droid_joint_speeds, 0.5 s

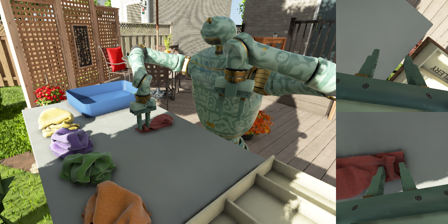R joints 127 18 -115 92 -97 85 -48, 561 -72 823, 1 -1 -100, 100 1 1, 29. L joints 135 65 -90 120 160 -131 127, 444 288 972, 0 0 -100, -35 94 0, 50. Torso joints 152. Base. Camera 975 620 1232, -58 -72 -39, -78 62 1

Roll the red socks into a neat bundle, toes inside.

[0.09, 0.05, 0.04, 0.16, 0.01, 0.04, 0.09, 0.67, 0.00, 0.00, 0.00, 0.00, 0.00, 0.00, 0.00, 0.54, 0.000, 0.000, 0.000, 0.000]
